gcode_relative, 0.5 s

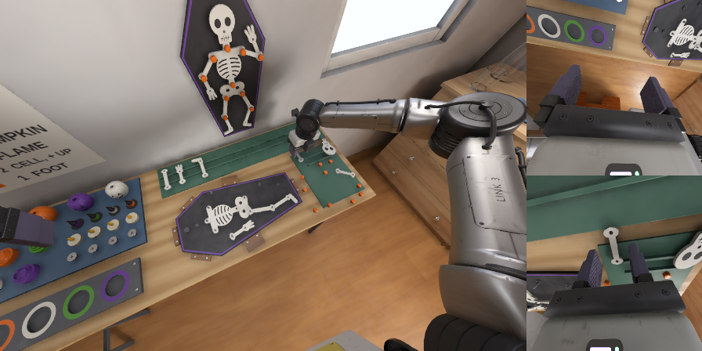R 575 -288 42, 6 1 -100, 11 -99 0, 44. L 372 319 319, 0 0 -100, 9 -100 0, 94. Camera 222 -21 584, 46 -16 -87, -32 -95 0

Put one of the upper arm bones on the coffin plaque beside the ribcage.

T1 G91 G1 X-0.2 Y0.1 Z-19.5 A0.0 B0.0 C0.0 S18.7
